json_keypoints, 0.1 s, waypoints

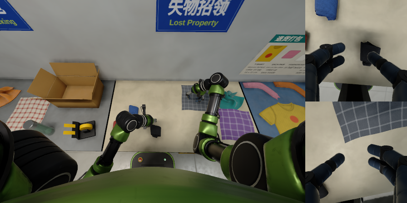R 516 -288 963, 0 0 -100, -24 -97 0, 36, tips 0 -27 145, 12 26 146, -12 27 146. L 341 38 1002, 34 0 -94, 0 -100 0, 36, tips 0 27 146, 12 -26 147, -12 -26 147. Base. Head 0 62. Camera 97 -1 1712, 47 0 -88, 0 -100 0
{"right": {"points": [516.0, -289.0, 1082.7, 522.6, -261.0, 962.9, 509.0, -315.8, 962.6], "thumb": [0.0, -27.1, 145.5], "index": [11.5, 26.0, 146.5], "middle": [-11.5, 26.7, 146.1]}, "left": {"points": [300.3, 38.4, 1114.9, 341.4, 10.6, 1002.1, 341.3, 66.3, 1002.1], "thumb": [0.0, 27.1, 145.6], "index": [11.5, -25.5, 146.9], "middle": [-11.5, -25.9, 146.6]}, "base": [0.0, 0.0, 0.000], "head": [0.000, 1.084]}

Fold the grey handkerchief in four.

{"right": {"points": [515.8, -288.4, 1082.9, 522.3, -260.2, 963.0, 509.0, -315.4, 962.8], "thumb": [0.0, -26.5, 145.0], "index": [11.5, 26.4, 146.6], "middle": [-11.5, 27.1, 146.1]}, "left": {"points": [299.9, 38.5, 1114.7, 341.3, 10.8, 1002.1, 341.3, 66.3, 1002.1], "index": [11.5, -25.6, 146.8], "middle": [-11.5, -25.9, 146.5]}, "base": [2.8, -54.4, 0.000], "head": [0.003, 1.083]}
